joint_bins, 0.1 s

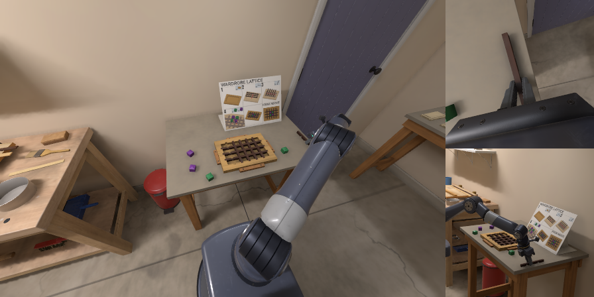R joints 59 71 33 21 66 -65, 481 -560 15, 37 0 -93, -1 -100 0, 14. Torso joints 468. Base. Camera 17 128 654, 65 -20 -73, -29 -96 0

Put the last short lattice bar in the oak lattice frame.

128 128 128 128 128 128 0 128 128 128 128
